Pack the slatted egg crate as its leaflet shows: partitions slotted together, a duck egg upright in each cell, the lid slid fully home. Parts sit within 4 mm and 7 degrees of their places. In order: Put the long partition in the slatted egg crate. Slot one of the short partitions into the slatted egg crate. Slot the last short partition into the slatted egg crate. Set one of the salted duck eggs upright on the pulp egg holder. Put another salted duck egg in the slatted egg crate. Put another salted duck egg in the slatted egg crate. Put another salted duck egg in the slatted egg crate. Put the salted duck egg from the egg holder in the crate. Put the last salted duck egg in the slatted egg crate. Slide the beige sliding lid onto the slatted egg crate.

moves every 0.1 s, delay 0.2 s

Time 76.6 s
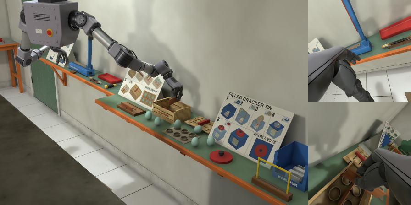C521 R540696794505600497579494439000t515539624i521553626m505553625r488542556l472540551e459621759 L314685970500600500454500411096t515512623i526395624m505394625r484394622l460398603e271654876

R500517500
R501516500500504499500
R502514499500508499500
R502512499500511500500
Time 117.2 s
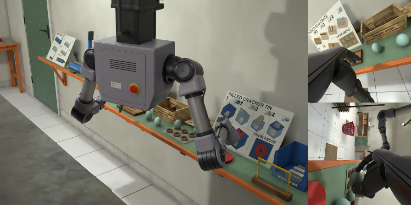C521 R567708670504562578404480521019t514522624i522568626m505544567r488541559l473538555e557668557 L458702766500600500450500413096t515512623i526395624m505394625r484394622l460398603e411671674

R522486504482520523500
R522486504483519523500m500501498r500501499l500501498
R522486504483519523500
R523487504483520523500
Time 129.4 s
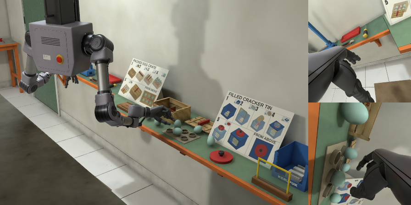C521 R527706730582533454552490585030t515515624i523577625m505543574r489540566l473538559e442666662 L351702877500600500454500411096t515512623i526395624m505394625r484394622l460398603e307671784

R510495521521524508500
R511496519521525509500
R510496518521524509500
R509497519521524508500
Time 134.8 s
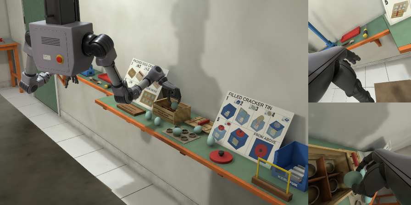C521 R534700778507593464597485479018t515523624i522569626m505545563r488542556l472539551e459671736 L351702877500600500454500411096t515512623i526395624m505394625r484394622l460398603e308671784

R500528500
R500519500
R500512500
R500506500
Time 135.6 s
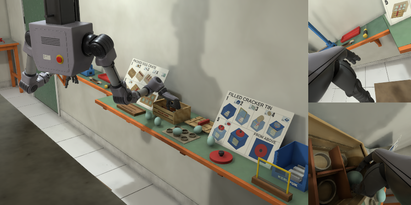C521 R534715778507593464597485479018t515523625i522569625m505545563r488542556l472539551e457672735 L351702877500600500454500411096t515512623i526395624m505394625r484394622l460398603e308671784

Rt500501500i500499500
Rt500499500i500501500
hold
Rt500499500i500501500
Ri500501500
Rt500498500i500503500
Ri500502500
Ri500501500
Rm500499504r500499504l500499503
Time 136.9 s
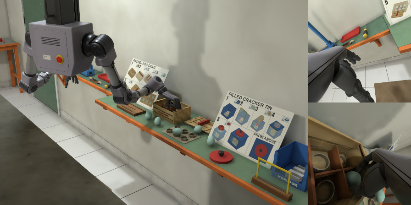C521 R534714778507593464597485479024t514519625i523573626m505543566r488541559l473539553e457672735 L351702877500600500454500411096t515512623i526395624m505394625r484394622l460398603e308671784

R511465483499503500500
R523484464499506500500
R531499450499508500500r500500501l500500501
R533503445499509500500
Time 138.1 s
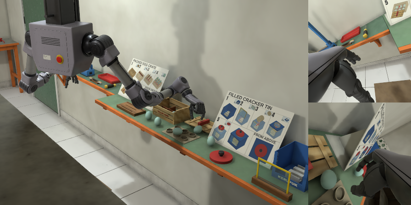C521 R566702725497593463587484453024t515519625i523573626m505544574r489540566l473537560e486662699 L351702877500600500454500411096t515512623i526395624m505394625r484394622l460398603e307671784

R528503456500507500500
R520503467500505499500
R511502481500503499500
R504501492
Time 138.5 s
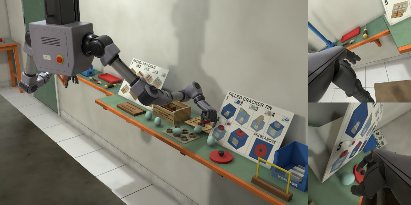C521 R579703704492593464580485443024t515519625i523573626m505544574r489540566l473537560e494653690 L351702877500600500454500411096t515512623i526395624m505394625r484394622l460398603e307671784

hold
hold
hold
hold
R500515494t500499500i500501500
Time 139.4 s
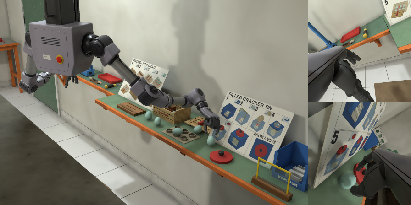C521 R581712698491593463579484441027t515517625i523576626m505544574r489540566l473537560e494653690 L351702877500600500454500411096t515512623i526395624m505394625r484394622l460398603e308671784

R500505498
hold
hold
Rt500504500i500498500
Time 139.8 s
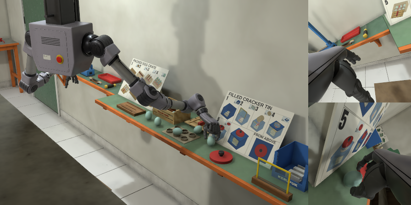C521 R581717695491593463579484441030t515516625i523578626m505544574r489540566l473537560e493655693 L351702877500600500454500411096t515512623i526395624m505394625r484394622l460398603e308671784

Rt500507500i500495500
hold
Rt500505500i500495500
Rt500505500i500495500
Rt500505500i500495500
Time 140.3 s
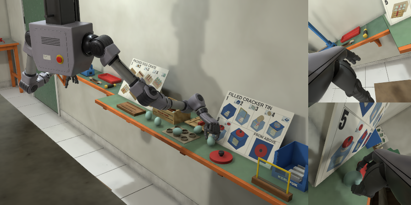C521 R581717696491593463579484441021t515522625i523573626m505544574r489540566l473537560e493655693 L351702877500600500454500411096t515512623i526395624m505394625r484394622l460398603e308671784

Rt500502499i500498499
Rt501506498i500494498m500500499r500500499l500500499
Rt501510497i499490497m500500497r500500497l500500497
Rt501512498i499489498
R500498500t501511498m500500497r500500497
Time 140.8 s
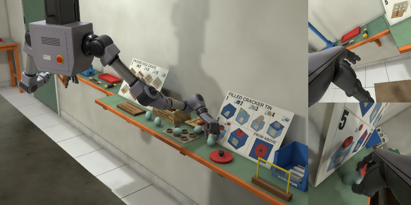C521 R581717696491593463579484441019t515523624i523571625m505544574r489540566l473537559e493655693 L351702877500600500454500411096t515512623i526395624m505394625r484394622l460398603e308671784

R500486501m500500497r500500497l500500498
R498473503m500500497l500500498
R488467515501498500500m500500497r500500497l500500498
R476468529501496500500m500500497r500501497l500500498
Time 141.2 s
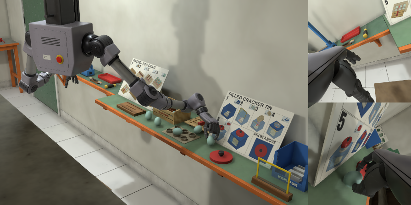C521 R581717696491593463579484441017t514525624i523570625m505544570r489540562l473537557e493654691 L351702878500600500454500411096t515512623i526395624m505394625r484394622l460398603e308671784

R466476541500494501500
R462485546500494501500m500500497r500501498l500501498
R460488549500494501500
R460489549500493501500t502510498m500501498r500501498l500501498
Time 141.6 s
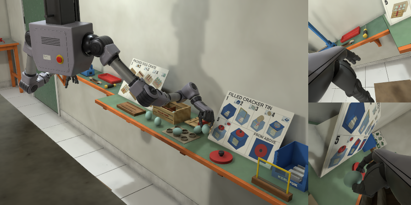C521 R572702707494593464583484446017t514525624i523570626m505544566r488541558l473537554e492652683 L351702877500600500454500411096t515512623i526395624m505394625r484394622l460398603e308671784

R461489550500493501500
R461489550500494501500
R462490550500494500500m500501499r500501499l500501499
R462491552500493500500
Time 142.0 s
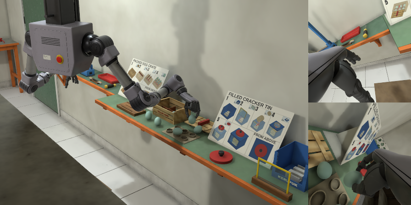C521 R555697728498593463588484455018t514525624i523570626m505544564r488542556l473539552e483663693 L351702877500600500454500411096t515512623i526395624m505394625r484394622l460398603e308671784

R465492553500493501500
R469493556500493501500
R474496557500493500500
R477498559500493500500
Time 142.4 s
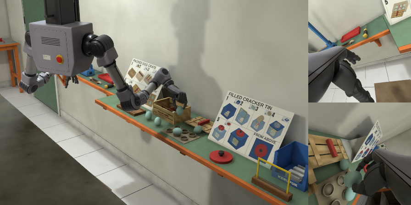C521 R539693750501593463592484464018t514525624i523570626m505545563r488543555l472539551e468672713 L351702877500600500454500411096t515512623i526395624m505394625r484394622l460398603e308671784

R479499560500493500500
R483500556500494500500
R487500545500495500500
R491500530501496500500
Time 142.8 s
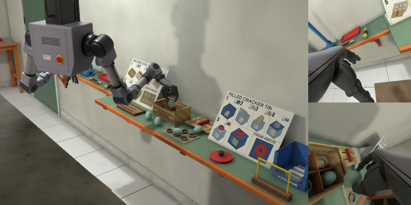C521 R529692773505593463595484472018t514525624i523570626m505545563r488543555l472540551e456672737 L351702877500600500454500411096t515512623i526395624m505394625r484394622l460398603e308671784

R495500515
hold
hold
hold
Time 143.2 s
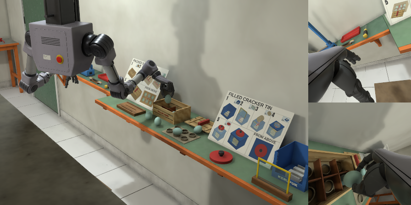C521 R524691791507593463596484479018t514525624i523570626m505545563r488543555l472540551e452668748 L351702878500600500454500411096t515512623i526395624m505394625r484394622l460398603e308671784

hold
R500514501495500501500
R500529502491500501500
R500536502493500500500
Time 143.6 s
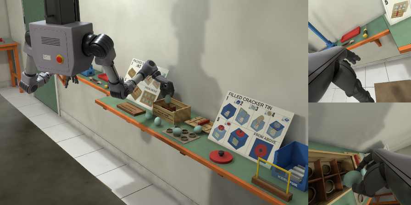C521 R524691791507593464597484479018t514525624i523570626m505545563r488543555l472540551e452668748 L351702877500600500454500411096t515512623i526395624m505394625r484394622l460398603e308671784

R500535500
R500532499
R500527500
R500519501
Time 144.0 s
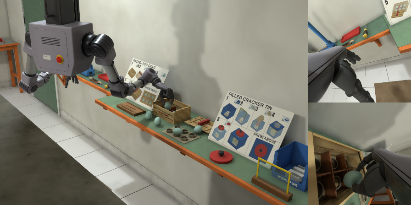C521 R524706791506589455597483480018t514525624i523570626m505545563r488543555l472540551e452667749 L351702878500600500454500411096t515512623i526395624m505394625r484394622l460398603e308671784

R500512500
R500506500
hold
Rt503511497i499489497l500501500
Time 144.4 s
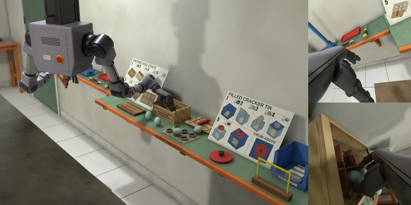C521 R524715791507589455597483480018t514525624i523570626m505545563r488543555l472540551e452667749 L351702877500600500454500411096t515512623i526395624m505394625r484394622l460398603e308671784

hold
Rt502508498i499492498
Rt500503500i500498500
Rt499500500i500501500l500499500
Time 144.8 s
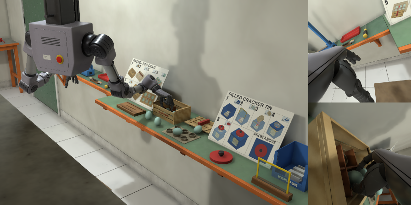C521 R524715791507589456597483480018t515524624i523570625m505545563r488543555l472540551e452667749 L351702877500600500454500411096t515512623i526395624m505394625r484394622l460398603e308671784

Rt499500500
Rt500499500i500501500
Ri500501500
Rt500497500i500502500
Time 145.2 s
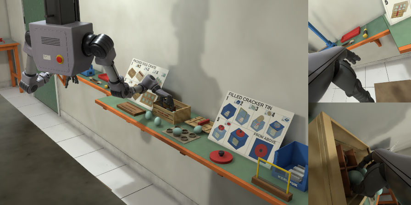C521 R524715791507589456597483480020t514523624i523572626m505545563r488543555l472540551e452667749 L351702877500600500454500411096t515512623i526395624m505394625r484394622l460398603e308671784

Ri500502500
R501498500i500501500m500500501r500499501l500500501
R501486500t501498500m500499505r500499505l500499504
R501472500t501499500i500499500m500498507r500498507l501498505
R500462499500498501500m500498508r500498508l501498505
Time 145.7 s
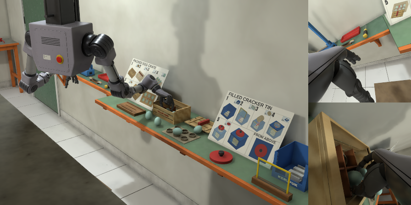C521 R524714791507589456597483481024t514520624i523574626m505545563r488543556l472539551e452667749 L351702877500600500454500411096t515512623i526395624m505394625r484394622l460398603e308671784

R498459497500494501500m500500506r500499505l500499505
R492473489500483501500m500500504r500499503
R486493480501472501500r500500502
R483505474501467502500m500500501
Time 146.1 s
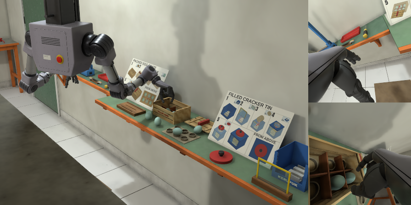C521 R524698790509590457598484488023t515520624i523573626m505544572r489540564l473537558e451668748 L351702878500600500454500411096t515512623i526395624m505394625r484394622l460398603e307671784

R483506474501467501500m500500501r500500501
R485505476501468501500
R485505475501468501500
R486506474502467501500
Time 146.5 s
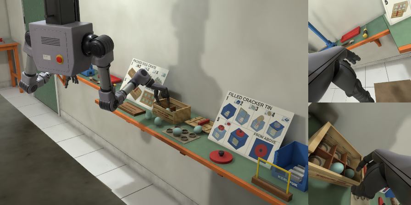C521 R517699780526591467592486535023t515520624i523573626m505544574r489540566l473537559e438678726 L351702877500600500454500411096t515512623i526395624m505394625r484394622l460398603e307671784

R485506474502466502500
R486505475502467502500
R487505475502467502500
R487506475502468502500
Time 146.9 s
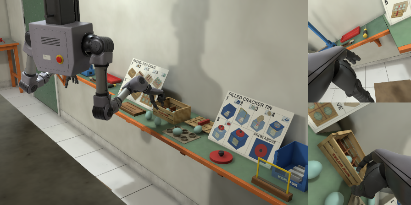C521 R511701770537592486564486576023t515520624i523573626m505543574r489540566l473537559e434679697 L351702877500600500454500411096t515512623i526395624m505394625r484394622l460398603e307671784

R487506476502469502500
R490505481501475502500
R494503487501483502500
R497503495501491502500
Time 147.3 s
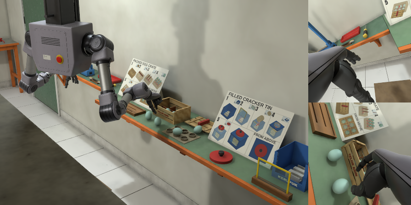C521 R505703760538592506522485596023t515520624i523573626m505543574r489540566l473537559e448666663 L351702877500600500454500411096t515512623i526395624m505394625r484394622l460398603e307671784

R499502498
hold
hold
hold
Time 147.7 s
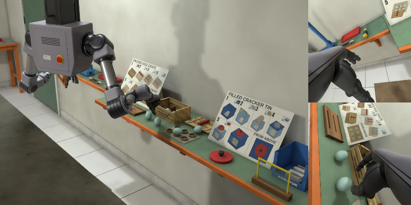C521 R504704758536593511511484598023t515520624i523573626m505543574r489540566l473537559e458655653 L351702877500600500454500411096t515512623i526395624m505394625r484394622l460398603e308671784

hold
R506514501t500496500i500504500
R510528502
R510532503500501500500t500496500i500504500
R508527503
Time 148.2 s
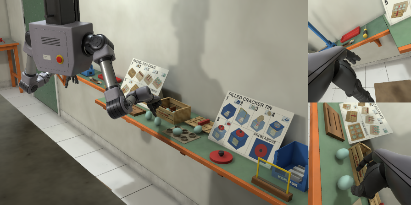C521 R506708758536593511511485598026t515518624i523575626m505543574r489540566l473537559e458656654 L351702877500600500454500411096t515512623i526395624m505394625r484394622l460398603e308671784

R505515502
R502505501
hold
hold
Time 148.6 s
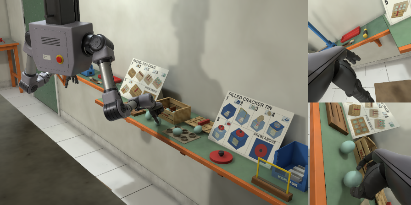C521 R508717759536593510512485598030t515515624i523578626m505543574r489540566l473537559e454662659 L351702877500600500454500411096t515512623i526395624m505394625r484394622l460398603e308671784

Rt500503500i500498500
Rt500506500i499495500
hold
Rt500504500i499495500
Rt500504500i499495500
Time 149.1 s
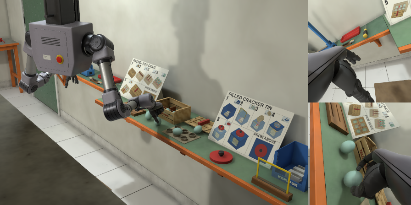C521 R508717759536593510512485598025t515519624i523574626m505543574r489540566l473537559e453662660 L351702877500600500454500411096t515512623i526395624m505394625r484394622l460398603e308671784

Ri499495500
Rt500504500i500499500
Rt501503499i500496499
Rt501507499i499492498m500500497r500500498l500501499
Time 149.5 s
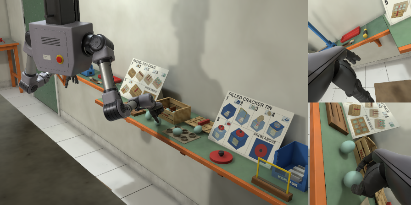C521 R508717759536593510512485598020t515522624i523570626m505543574r489540566l473537559e453662660 L351702877500600500454500411096t515512623i526395624m505394625r484394622l460398603e308671784

Rt501510498i499488497r500500497l500500497
R500498500m500500497
R500487500t501512497i499488497m500500497r500500497l500500498
R502473502m500500497r500500497l500500498
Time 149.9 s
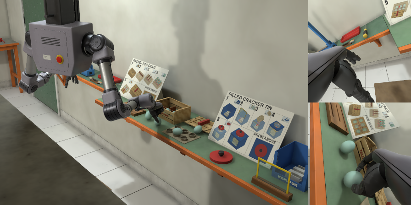C521 R508717759536593510512485598018t515523624i522569625m505544572r489540564l473538557e453662660 L351702877500600500454500411096t515512623i526395624m505394625r484394622l460398603e308671784

R511463509500501499500m500500497l500500498
R522458518500503498500t502511498m500500497r500500497l500500498
R531465529499505498500
R537474538499505498500m500500497r500501497l500501498
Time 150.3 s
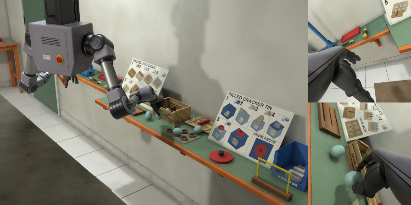C521 R512705762537592510513484598018t514523624i522569625m505544568r489540561l473538555e461658657 L351702877500600500454500411096t515512623i526395624m505394625r484394622l460398603e307671784

R536481545500505499500
R534484548500504500500m500500497r500501498l500501498
R529489551
R523494550500501501500
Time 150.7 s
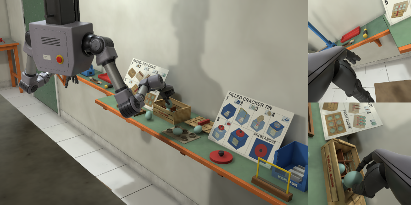C521 R527694779539592506520485597018t514523624i522569625m505544565r488541557l473538552e471664675 L351702877500600500454500411096t515512623i526395624m505394625r484394622l460398603e308671784

R516498542501500502500m500501499r500501499l500501499
R510500531
R505502515
hold
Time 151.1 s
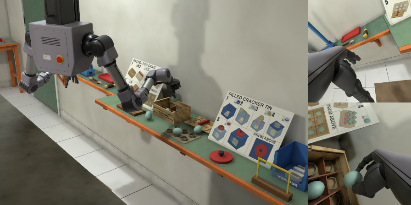C521 R537691798536593507521485597018t514523624i522569625m505544563r488542556l472539551e472671704 L351702878500600500454500411096t515512623i526395624m505394625r484394622l460398603e308671783

hold
hold
R499513499
R499527498
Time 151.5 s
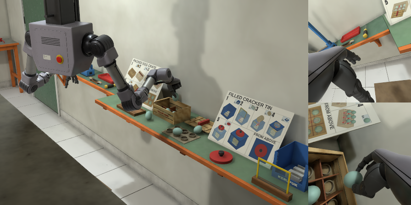C521 R537692800537593507521485597018t514523624i522569625m505545563r488542556l472540551e472671710 L351702877500600500454500411096t515512623i526395624m505394625r484394622l460398603e308671784

R498535498
R499535499
R500531500
R500527500
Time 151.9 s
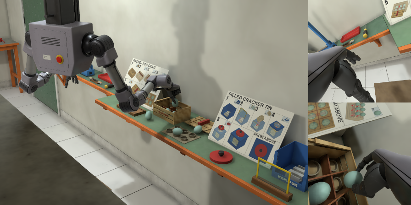C521 R537704800536593506521485597018t514523624i522569625m505545563r488542556l472540551e468672709 L351702877500600500454500411096t515512623i526395624m505394625r484394622l460398603e308671784

R500520499t503512498r500501500l500501500
R500512500
R500506500
hold
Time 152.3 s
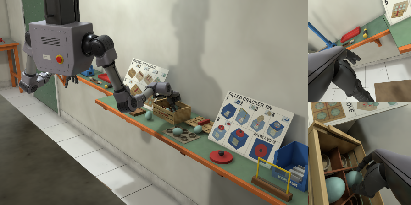C521 R537714800537593507521485597018t515523624i522569625m505545563r488543556l472540551e465674710 L351702877500600500454500411096t515512623i526395624m505394625r484394622l460398603e308671784

hold
hold
Rt501506499i499494499
Rt500499500i500499500
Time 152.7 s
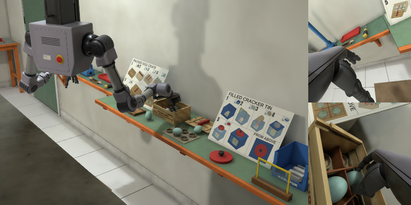C521 R537715800537593507521485597018t515523624i522569625m505545563r488543556l472541551e465674710 L351702877500600500454500411096t515512623i526395624m505394625r484394622l460398603e308671784

Ri500501500
Rt500499500
Rt500499500i500501500
hold
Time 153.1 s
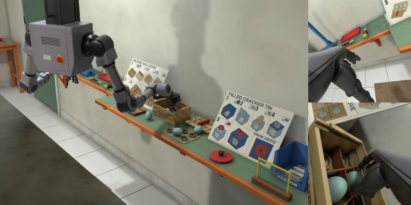C521 R537715800537593507521485597021t515522624i523570626m505545563r488543556l472541551e465674710 L351702877500600500454500411096t515512623i526395624m505394625r484394622l460398603e308671784

Rt500498500i500502500
hold
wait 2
R500492501m500499502r500499502l500499502
R500479501m500499506r500498506l501498505
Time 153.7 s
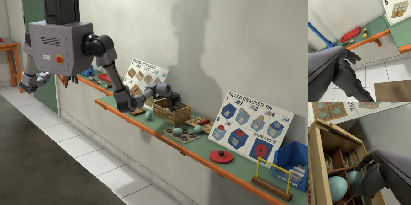C521 R537715800537593507521485597024t515520624i523573626m505545563r488543556l472541551e465674710 L351702877500600500454500411096t515512623i526395624m505394625r484394622l460398603e308671784

R499467499500500502500m500498507r500497507l501497505
R497458497501501504500m500499507r500498506l500498505
R487467490503504510500m500500506r500499504l500499504
R472489480505508521500m500501504r500500503
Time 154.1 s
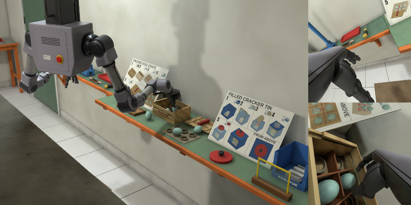C521 R537709800536593507521485596023t515520624i523573626m505543566r488541560l473539554e467673709 L351702877500600500454500411096t515512623i526395624m505394625r484394622l460398603e307671784

R461507471507511529500
R459513468508512531500l500500501
R459514469509512531500
R459515470509512531500
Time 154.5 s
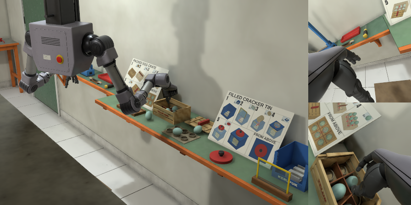C521 R528699794516598510533485593023t515520624i523573626m505543573r489540565l473537559e471671696 L351702878500600500454500411096t515512623i526395624m505394625r484394622l460398603e307671784

R464514473507510527500
R474510479505508520500
R484506487504505513500
R493503495502502506500
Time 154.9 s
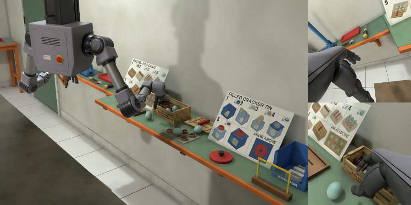C521 R508705781476594523554493584023t515520624i523573626m505543574r489540566l473537560e472663673 L351702877500600500454500411096t515512623i526395624m505394625r484394622l460398603e307671784

hold
hold
hold
R494513504t500497500i500503500
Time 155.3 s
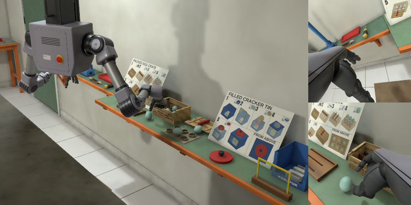C521 R502707777463588529560498580023t515520624i523573626m505543574r489540566l473537560e472660668 L351702877500600500454500411096t515512623i526395624m505394625r484394622l460398603e307671784

R486525509t500496500i500505500
R481527513
R484521512499500499500i500502500
R492512506
